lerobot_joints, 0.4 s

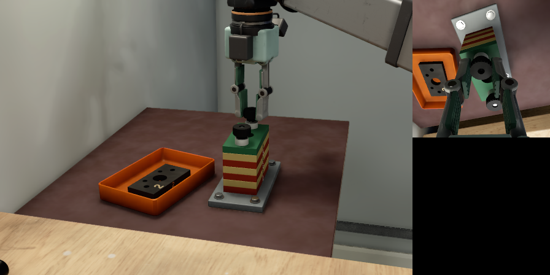R joints 35 102 162 162 0 -102 -111, 676 -441 124, 0 0 -100, -97 24 0, 24. Torso joints 513. Base. Camera 490 371 399, 29 -89 -36, -95 -30 -3
{"j1.pos": 35.2, "j2.pos": 102.4, "j3.pos": 162.0, "j4.pos": 162.0, "j5.pos": 0.1, "j6.pos": -102.5, "j7.pos": -111.1, "grip.pos": 25, "t1.pos": 513.2, "forward.pos": 0.0, "left.pos": 0.0, "turn_left.pos": 0.0}

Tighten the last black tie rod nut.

{"j1.pos": 35.2, "j2.pos": 102.4, "j3.pos": 161.8, "j4.pos": 161.8, "j5.pos": 0.2, "j6.pos": -102.3, "j7.pos": -49.5, "grip.pos": 19, "t1.pos": 513.2, "forward.pos": 0.0, "left.pos": 0.1, "turn_left.pos": 0.0}
